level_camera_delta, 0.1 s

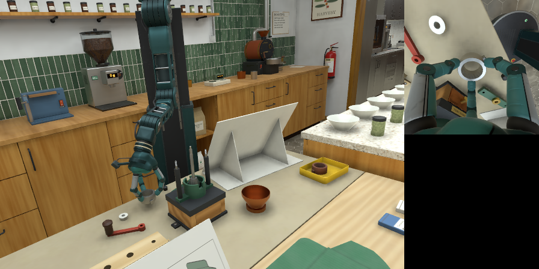R -235 482 832, 0 100 0, 44 0 90, 52, tips 0 -34 152, 31 18 152, -29 16 152. Base. Camera 1334, -3 32 95, 100 8 0

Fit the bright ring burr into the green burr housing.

R509454493500498500485t500515495i481489493m518490493 B500500500
